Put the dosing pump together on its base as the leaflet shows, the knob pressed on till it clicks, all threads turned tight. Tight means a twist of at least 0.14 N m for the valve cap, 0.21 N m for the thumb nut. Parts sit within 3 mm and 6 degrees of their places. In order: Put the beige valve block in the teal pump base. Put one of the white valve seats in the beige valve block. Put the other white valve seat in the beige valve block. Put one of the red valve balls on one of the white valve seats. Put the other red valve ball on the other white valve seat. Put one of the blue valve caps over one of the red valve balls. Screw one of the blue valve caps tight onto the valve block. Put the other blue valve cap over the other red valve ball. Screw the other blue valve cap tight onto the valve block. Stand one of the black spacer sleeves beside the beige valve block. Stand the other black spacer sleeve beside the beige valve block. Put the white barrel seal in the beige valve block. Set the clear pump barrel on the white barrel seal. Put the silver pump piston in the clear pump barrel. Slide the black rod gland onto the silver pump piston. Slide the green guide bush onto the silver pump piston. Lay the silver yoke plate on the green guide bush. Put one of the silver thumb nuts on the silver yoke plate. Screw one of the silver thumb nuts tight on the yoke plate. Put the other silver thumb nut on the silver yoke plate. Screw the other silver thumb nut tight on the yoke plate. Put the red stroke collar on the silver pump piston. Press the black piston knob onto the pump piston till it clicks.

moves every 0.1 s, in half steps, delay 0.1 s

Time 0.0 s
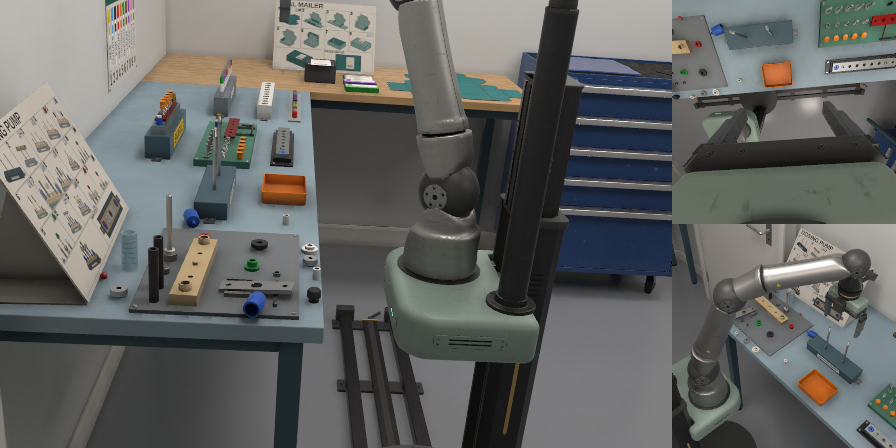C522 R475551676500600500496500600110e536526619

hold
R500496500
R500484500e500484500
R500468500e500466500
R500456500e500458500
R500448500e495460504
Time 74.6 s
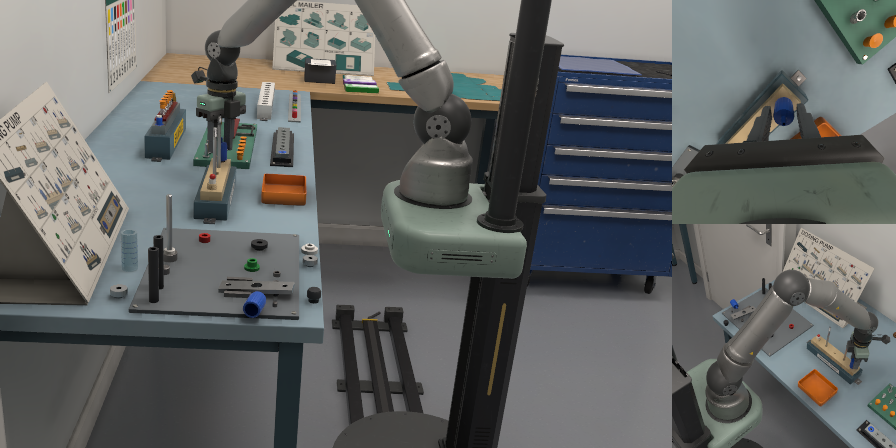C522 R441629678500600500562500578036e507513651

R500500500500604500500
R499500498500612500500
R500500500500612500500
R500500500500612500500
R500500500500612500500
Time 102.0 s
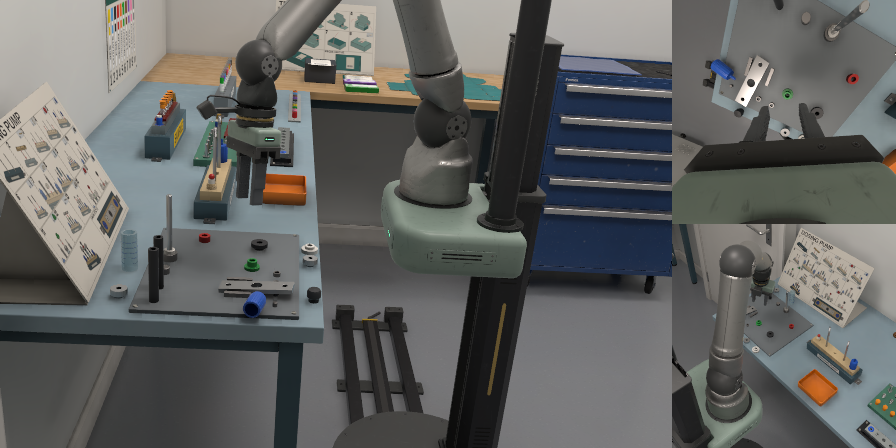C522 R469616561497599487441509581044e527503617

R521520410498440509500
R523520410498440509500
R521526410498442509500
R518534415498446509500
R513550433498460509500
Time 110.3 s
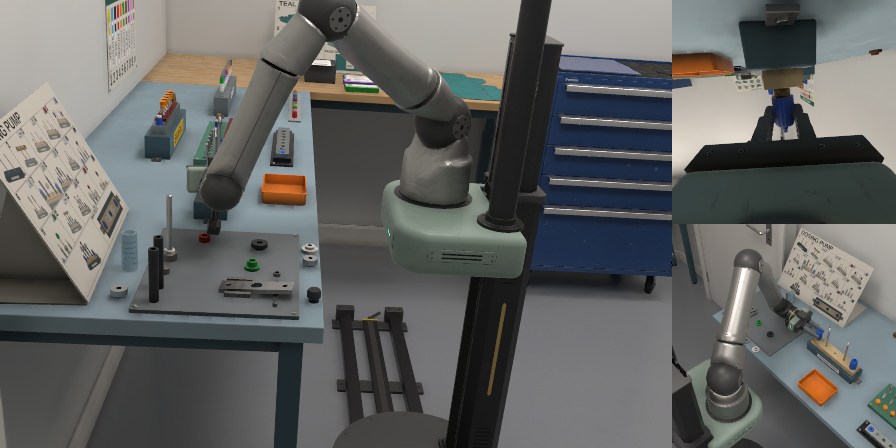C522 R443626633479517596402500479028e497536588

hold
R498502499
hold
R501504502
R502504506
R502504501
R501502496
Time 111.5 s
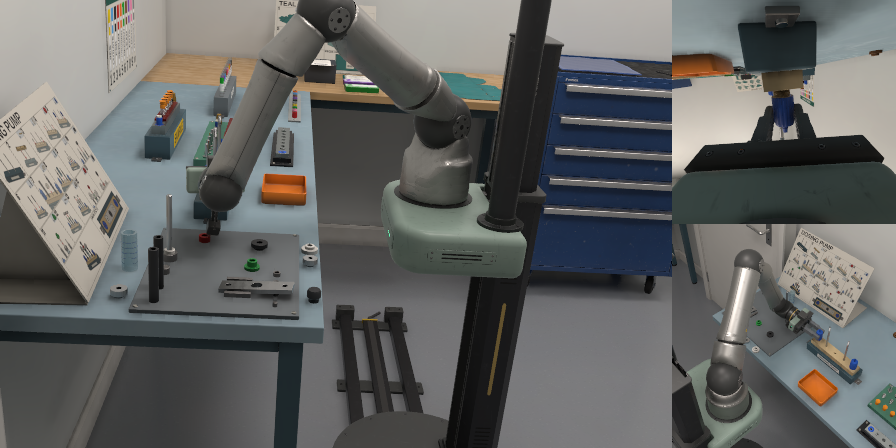C522 R443626633479517596402500479028e497536588

R497500503
R501500502
R506500498
R501500498
R494500500
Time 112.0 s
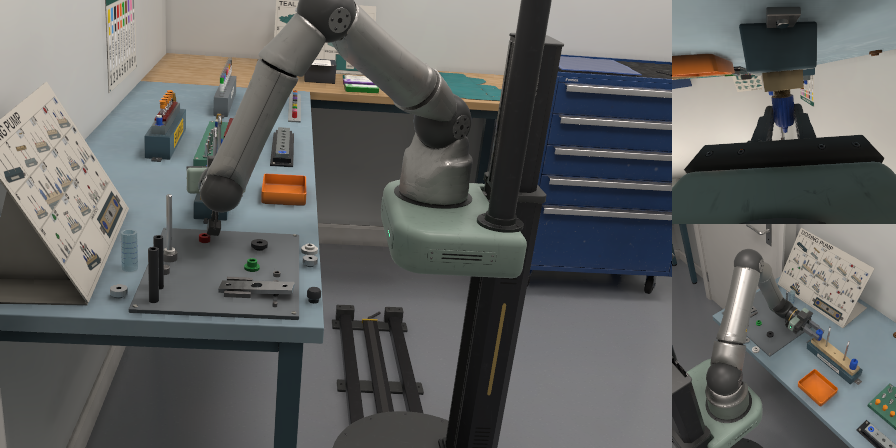C522 R443626633479517596402500479028e497536587

R499500502
R505500503
R504500499
R498500499
hold
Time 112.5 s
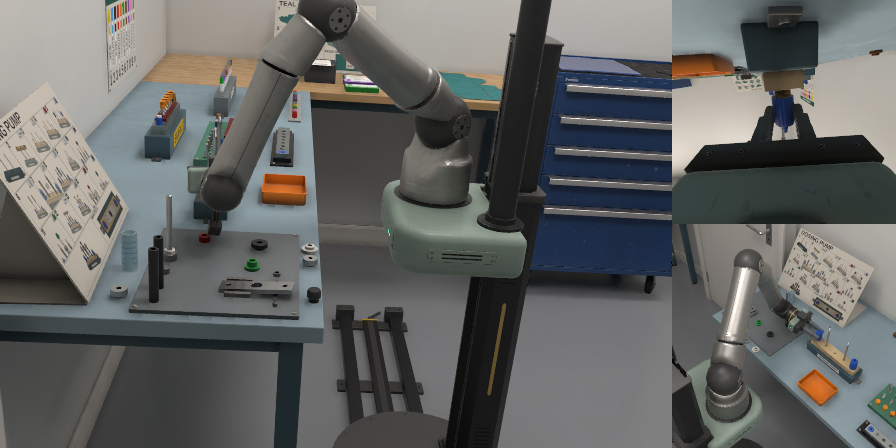C522 R443626633479517596402500478028e497536588

hold
hold
R500502500
R500504500
R499506498
R499506498
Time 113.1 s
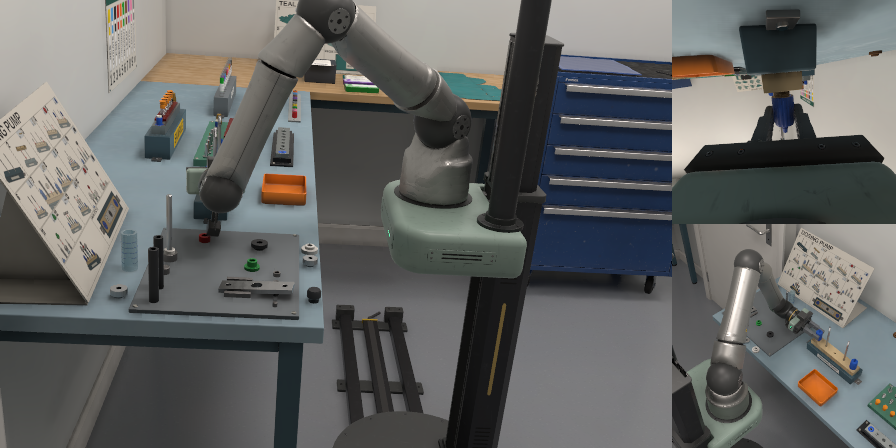C522 R443627633479517596402500479028e497537587

R500506500
hold
hold
R500500500
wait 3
R500500500500500500513
hold
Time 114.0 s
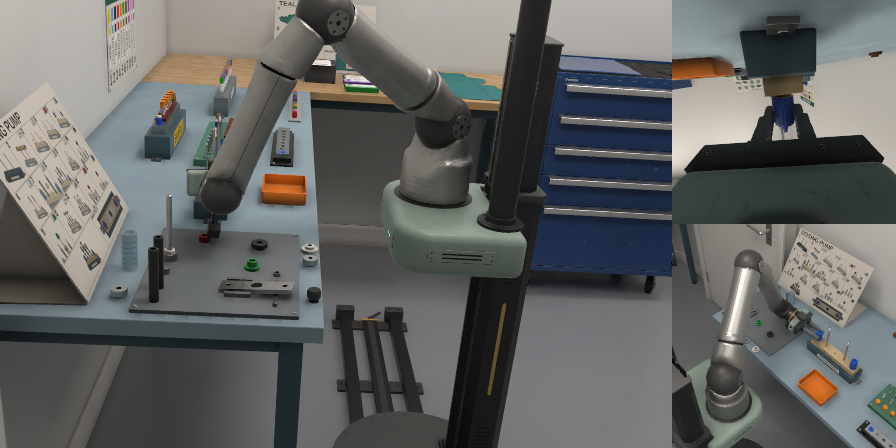C522 R443627633479517596402500479028e496537587

hold
hold
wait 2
R500502500491498492500
R500506500480496483500
R501506502467494474500
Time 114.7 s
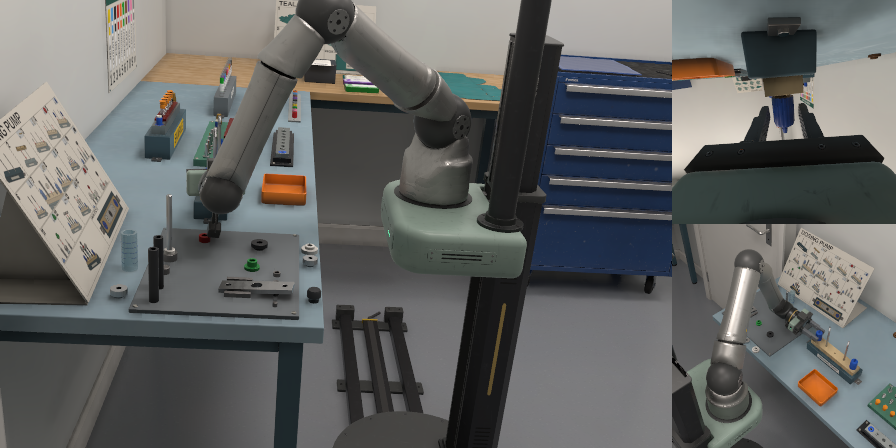C522 R443628633479518596402501478041e497536588

R499506502459492468500
R501504502454490466500
R500504500452488466500
R499502498453484468500
R501502498453482470500
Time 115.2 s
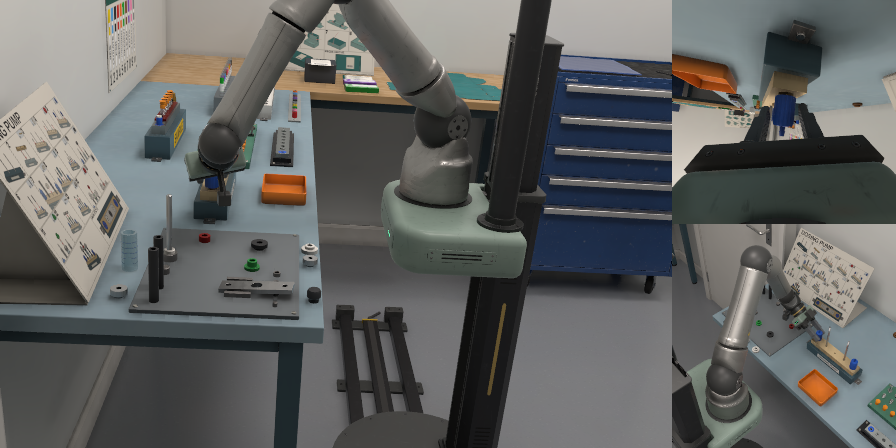C522 R443629633483560578408519466041e502520606

R501502496452480473500
R501502496453480475500
R501500496451478475500
R500498494449476478500
R501496496451474482500
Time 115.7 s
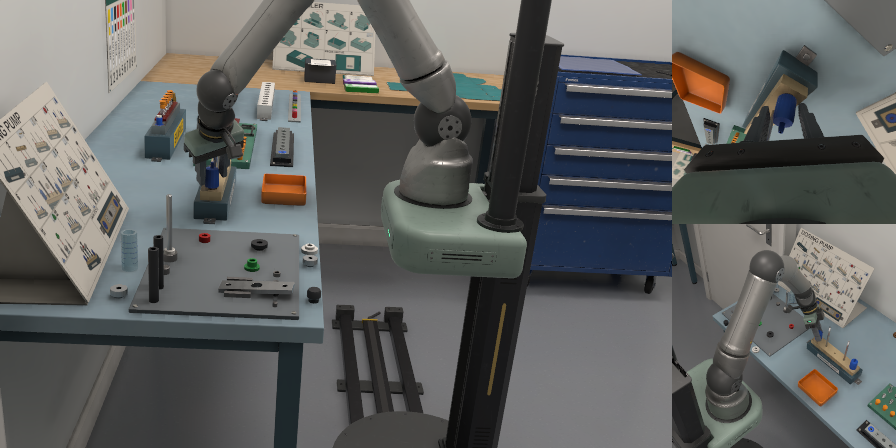C522 R443630632491591540423519440041e508511627

R500496494453476483500
R501498496463482488500
R501500498475488493500
R503498497486492496500
R501500498493496498500
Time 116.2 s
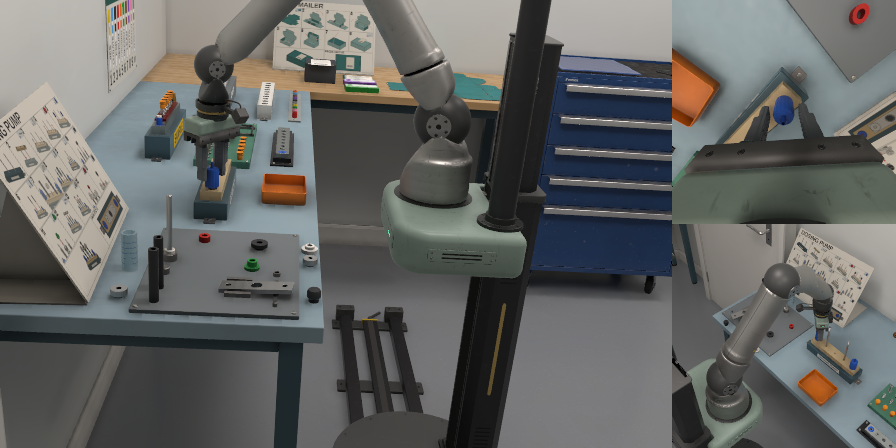C522 R443628631499600503437502422041e510510645

hold
hold
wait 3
R500500500500500500479
hold
R500500500
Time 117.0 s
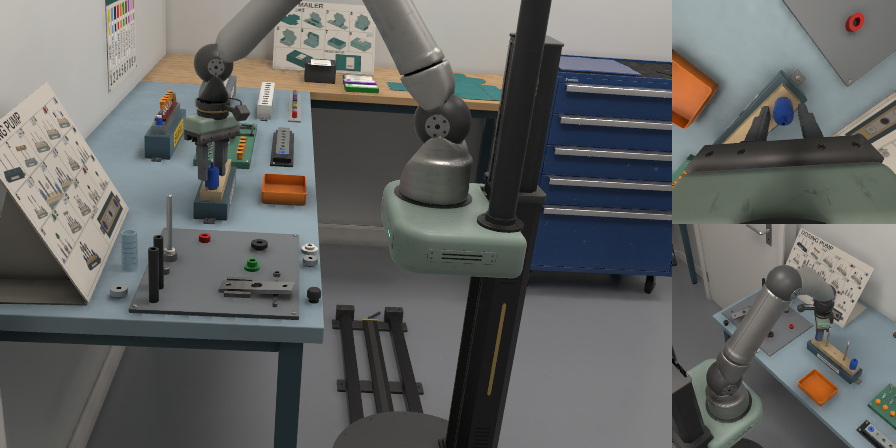C522 R443628631500600500439500421028e510510646

hold
R500500500500526500500
R500500500500572500490
R500500500500602500500
R500500500499610498500
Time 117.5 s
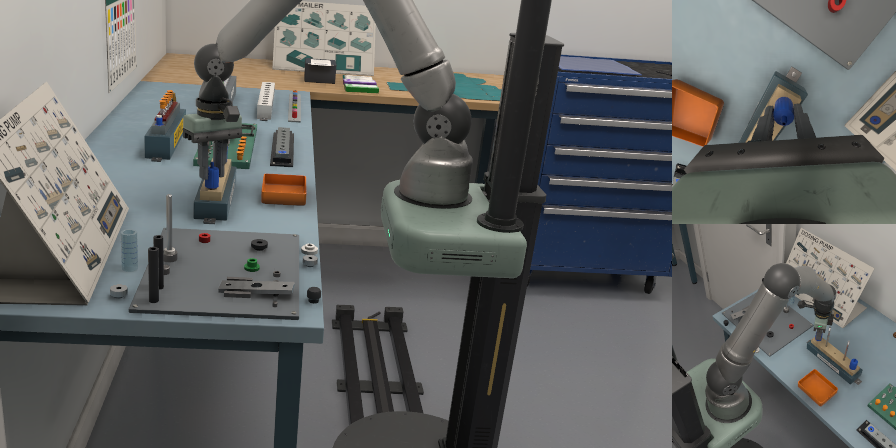C522 R443629631500600500415500448027e510510644

R500500500499612498500
R500500500500614500500
R500500500500612500500
R500500500500612500500
R500500500500586500500
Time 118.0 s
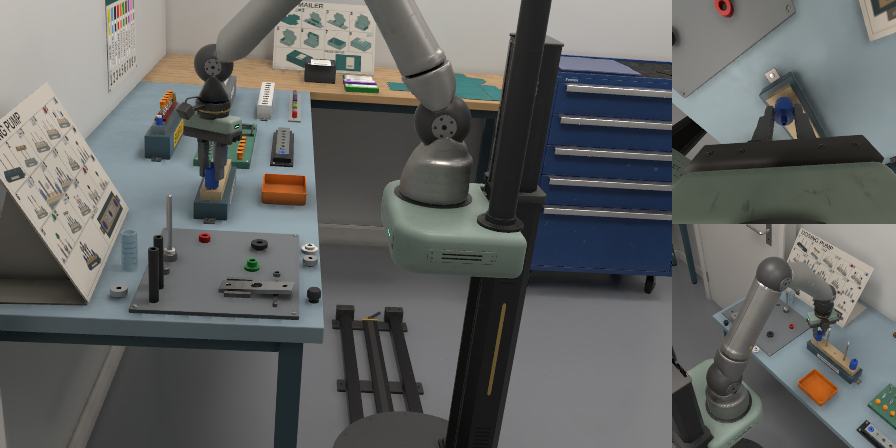C522 R443629631500600500414500551027e510509636

R500500500500540500500
R500500500500484500510
R500500500500430500509
R500500500499398498500
R501500502499388498500
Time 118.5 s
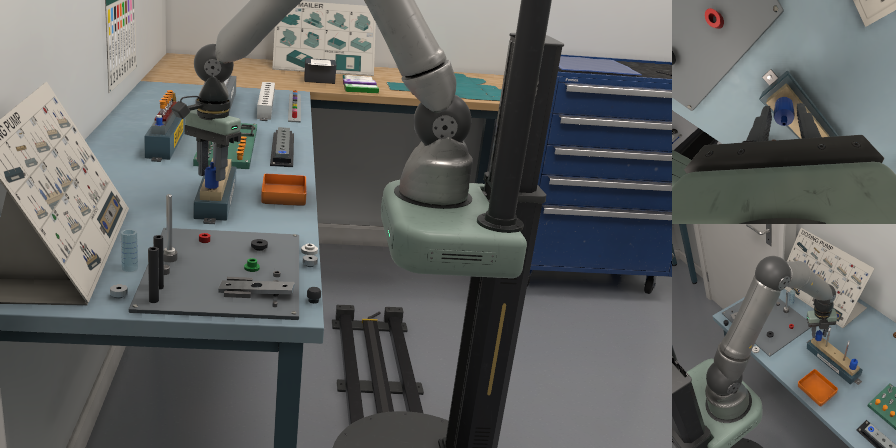C522 R443629631500600500411500545036e510509635

R500500500500388500500
R502500499498386501500
R500502500498386501500
R501502502500388500500
R500500500500414500500
